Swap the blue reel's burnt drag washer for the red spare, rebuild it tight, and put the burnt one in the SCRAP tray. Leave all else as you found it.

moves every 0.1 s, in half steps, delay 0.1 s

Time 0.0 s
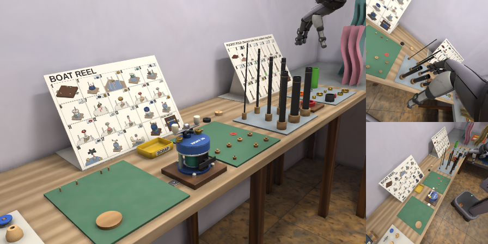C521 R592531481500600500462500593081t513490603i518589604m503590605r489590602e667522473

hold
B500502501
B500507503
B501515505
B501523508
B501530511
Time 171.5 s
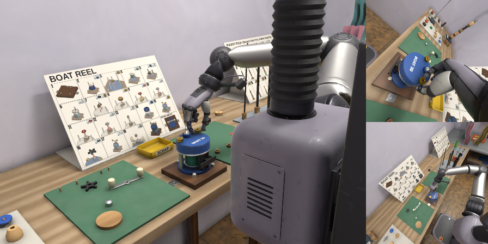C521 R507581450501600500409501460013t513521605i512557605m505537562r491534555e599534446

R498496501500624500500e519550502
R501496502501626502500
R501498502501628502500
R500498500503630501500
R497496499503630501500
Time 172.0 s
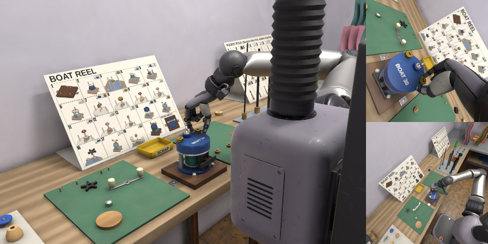C521 R507581450501600499413501549013t513521605i512558605m505537562r491534555e602542446

R497498499501630502500
R499498498501624502500e389398493
R499498498503588501500
R499498498
hold
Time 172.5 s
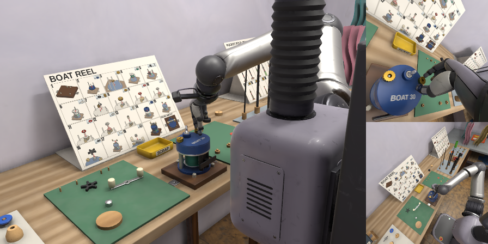C521 R507580450500600500485500599013t513521605i512558605m505537562r491534555e583519445

hold
hold
R499500498498500501500t499505500i500496500
Ri500495500
Rt500505500i501495500
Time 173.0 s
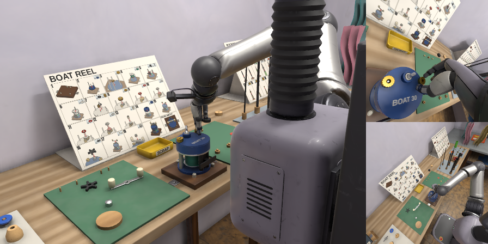C521 R507580450500600500492500600011t513523605i512557605m505537562r491534555e581518445

R499500498500494500500t500505500i501495500
R497500499500458500500t500501500i500495500
R498500501500416500500t500504499i500496499
R498500501500384500500t501508497i501492497m500500498r500501499
R499500498501374502500t501513496i502489496m500500497r500500497
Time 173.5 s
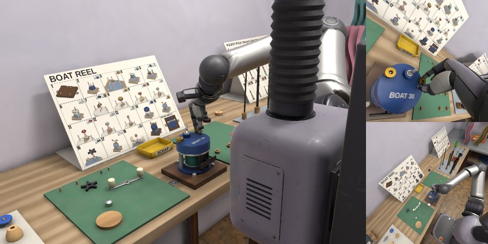C521 R507581450500600499462501593007t513526605i513553606m505537562r491534555e587523446

R497498499501372502500
R495498498501372502500i502489496m500500497r500500498
R495498498501370502500r500500498
R496498500501370502500m500500497r500500498
R497498499501370502500
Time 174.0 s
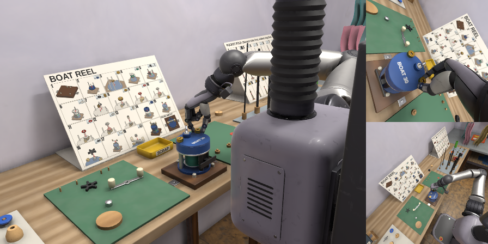C521 R507581450501600499402501522005t513527604i513552605m505537558r491534551e604543445

R496498497502370504500m500500497r500500498e461478520
R496498497502370504500
R496498497499370503500m500500498r500501498
R496498496499370503500e412466533
R496498496498370501500m500501498r500501498
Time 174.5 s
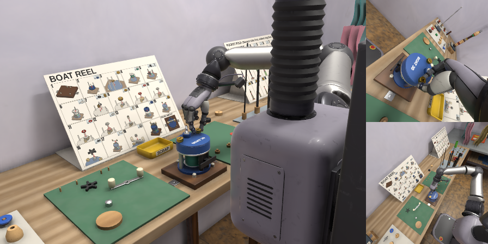C521 R507581450501600500427501432005t513527604i513552605m505537554r491534549e595539449

R497498495498372501500
R499498494498372501500
R500498496499372503500
R502498495500370500500r500501500
R502498495500370500500
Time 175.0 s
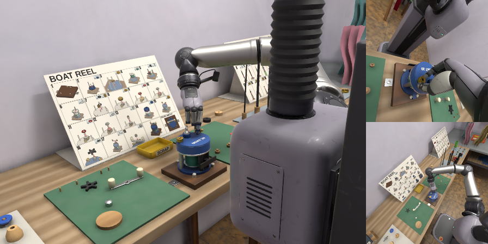C521 R507581450500600500515500401005t513527604i513552605m505538553r491535547e573533454

R500498496500372500500t500508497i501493498e424468487
R503498496500372500500t500507498i501494499e436460481
R504498498500380500500t500506498i501495499m500499501
R502498499500414500500t500505499m500499502r500500501
Rr500499502
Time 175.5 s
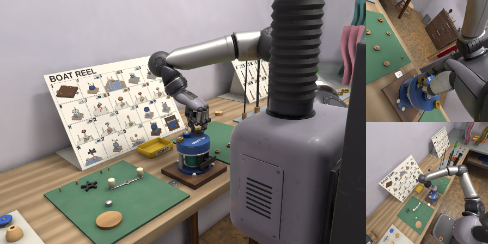C521 R507581449500600499589500455006t513527604i513553605m505537553r491536547e557527452

Rm500500502
hold
R499498498
Rt500505499i500496499
Rt500501500i500498500
Rt500499500i500501500
Rt500498500i500502500
Rt500496500i500503500
Rt500496500i500504500
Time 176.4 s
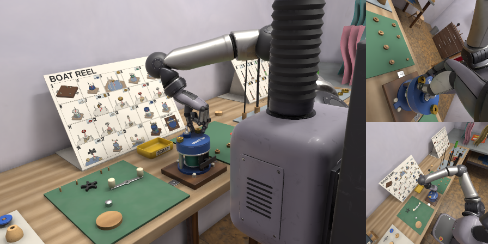C521 R507581449500600499594500465008t512525605i513554606m505537555r491535549e556526452

Rt500496500i500502500m500500501r500500501
Ri500501500m500500502r500499503
Rr500499504
Rm500500502r500499504
R501498497502506499500m500500502r500500503
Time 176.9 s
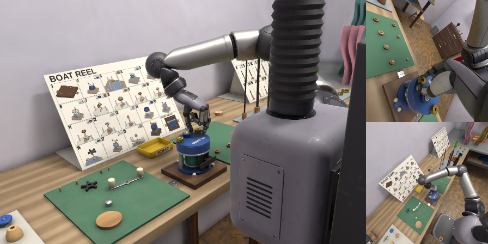C521 R507581449500600499594500465014t512521605i513557606m505537557r491534552e556526452

R499498498502542499500r500500502
R499498498500584500500m500500502
R497500499500614500500m500500502r500500501
R497500499500626500500
R497498499500628500500m500500502
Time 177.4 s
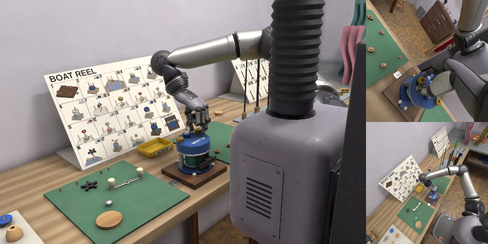C521 R507581449500600500573500432014t512521605i513557606m505537560r491534555e559526452

R499498498500628500500
R500498500500628500500m500500502
R499498498497628499500e602520489
R499498498498628501500
R499498498498628501500
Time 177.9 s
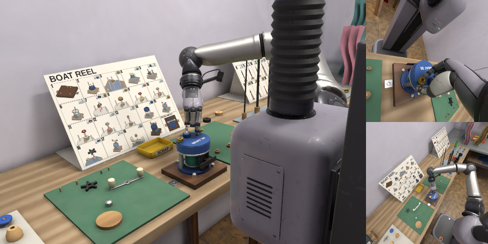C521 R507581450500600501484501401014t512521605i513557606m505537562r491534555e577528452

R500498500500628500500
R497498499500628500500e593540471
R497498499500626500500e581564479
R499498498498624501500e564574485
R499498498498624501500i500501500e543568492
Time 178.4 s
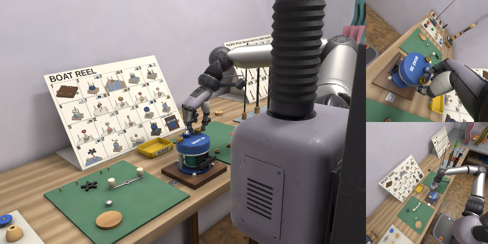C521 R507581450501600501410501457013t512521605i513557606m505537562r491534555e598536446

R499498498500626500500
R498496501501630502500e499508503
R498496501503630501500
R498498501501630502500
R500498500501630502500e425408511
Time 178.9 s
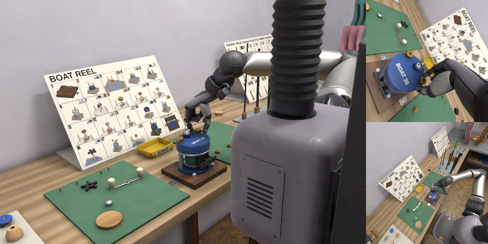C521 R507581450501600499412502548014t512521605i513558606m505537562r491534555e602542446

R499498498501630502500
R499498498503626501500
R497498499503590501500
R499498498503548501500
hold
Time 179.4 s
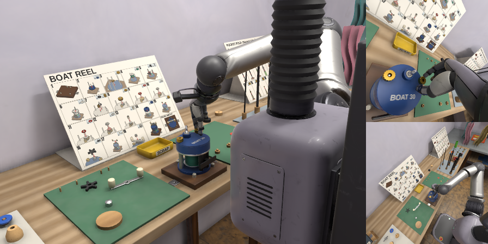C521 R507581450500600500484500599014t512521605i513558606m505537562r491534555e583521447

R502498499500504500500
hold
Rt501504500i500496500
Rt501506500i500494500
hold
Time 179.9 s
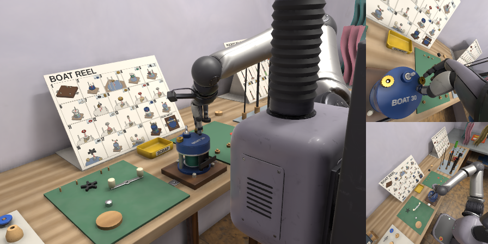C521 R508580450500600500492500600013t512521605i513557606m505537562r491534555e581520446

Rt500505500i500494500
R497498499500496500500t500502499i500497499
R497500499500462500500t500506498i501493498m500500499r500500499e537532506
R497500499500420500500t501510496i502490496m500500497r500500497
R497500499500388500500t501511497
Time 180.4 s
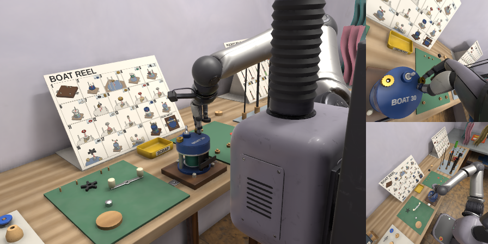C521 R507580450500600500486500599007t512525605i513552606m505537562r491534555e583521447

R497498499500374500500t501511497i502489496m500500497
R496498497500372500500t501511497i502488496m500500497r500500498
R496498497501370502500t500511497r500500498
R497498499501370502500m500500497r500500498
R497498499501370502500r500500498
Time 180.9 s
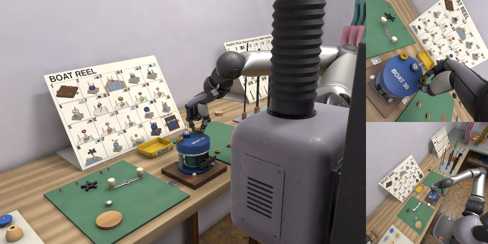C521 R507581450501600499414502551005t513527604i513552605m506537558r491534551e602541446

R496498500501372502500
R496498500499372503500m500500498r500501498e463480519
R496498497499370503500
R496498497499370503500
R496498497499370503500m500501498r500501498
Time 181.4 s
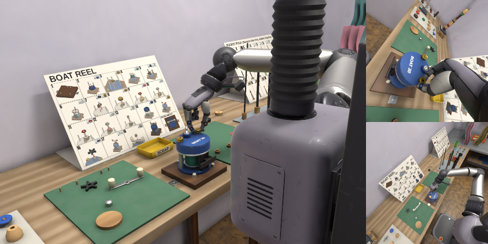C521 R507581450501600500409501458005t513526604i513551605m506537555r491535549e598542448

R496498497499370503500e402470532
R498498496498370501500
R497498495500370500500
R499498494500370500500
R500498496500370500500
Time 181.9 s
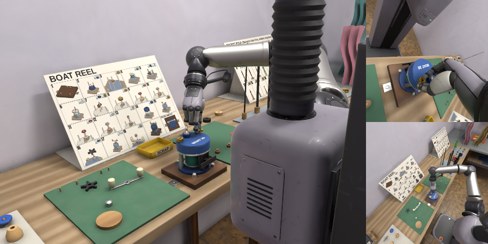C521 R507580450500600500484500401006t514526604i513551605m506538553r491536547e578535454

R500498496502370499500
R500498496502370499500e419464487
R501498497502370499500e431454479
R501498497502374499500e444450474
R501498497501408497500
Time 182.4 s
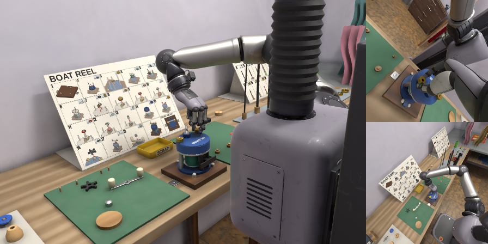C521 R507581449499600499572500431006t514526604i513551605m506538553r491536547e560529453

R501498497503450496500
hold
hold
Rt498509497i501490497r500501500
Rt498506498i501493498
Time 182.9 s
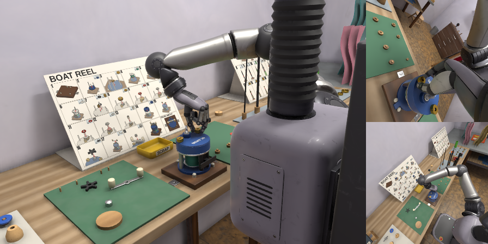C521 R507580449500600499594499465006t514527604i513551605m506538553r491536547e555525451

Rt499502499i500497499r500500501
R499498498t500499500i500501500r500499500
Rt500498500i500502500
Rt500497500i500503500
Rt500496500i500503500
Rt500497500
Ri500502500m500499504r500499504
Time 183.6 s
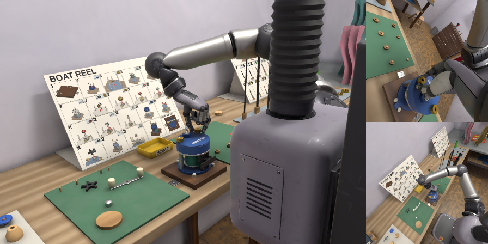C521 R507580449501600500594499465012t514522604i513555605m506538553r491535547e555525451

R499498498500504500500m500498506r500499506
R499500498500538500500t499500500i500501500m500498506r500499507
R499500498500580500500m500500503
R499500498500612500500m500500502r500500503
R497498499500626500500m500500502
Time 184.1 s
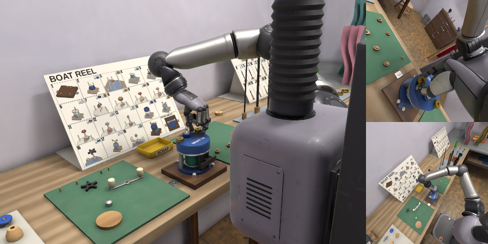C521 R507581449500600500580500440013t513521604i513557605m506536559r491534554e557525451

R497498499500628500500
R497498499500628500500m500500502
R500498500500628500500
R500498500500628500500
R500498500500628500500m499501501
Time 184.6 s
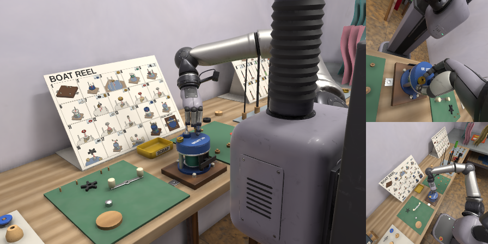C521 R507581450500600500496500400013t513521604i513557605m506536561r491534555e572526452

R499498498500628500500
R499498498500628500500e604524470
R499498498498628501500e597540471
R497498499498626501500e588562478
R498498496498624501500e571572485
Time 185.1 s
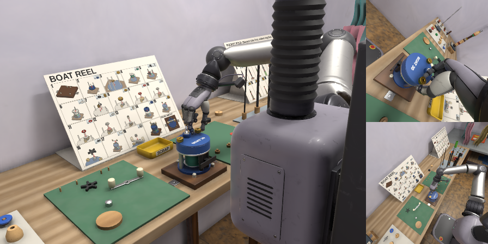C521 R507581450501600501415501447013t513521604i513557605m505537562r491534555e594530447

R498496496500622500500e547568492
R497496499500622500500e529554499
R498496501501626502500e505530506
R499498503501628502500
R499498503503630501500e455446514
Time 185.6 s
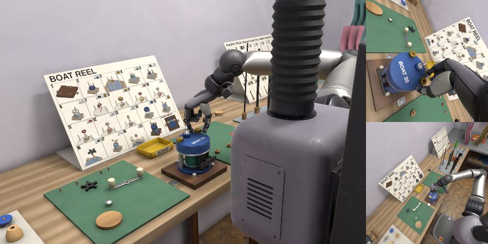C521 R507581450501600499407502536013t513521604i513557605m505537562r491534555e604543445

R498496501503630501500
R499498498503630501500
R499498498503628501500
R499498498503600501500
hold
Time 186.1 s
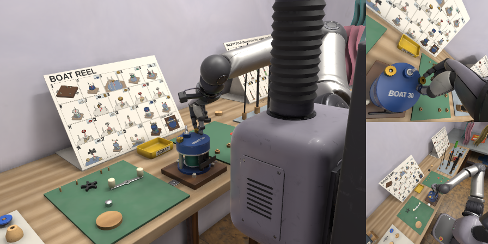C521 R508581450501600499476501597013t513521604i513557605m505537562r491534555e588525447

R499498498501522502500
hold
hold
Rt500501500i500498500
Rt500505500i500495500
hold
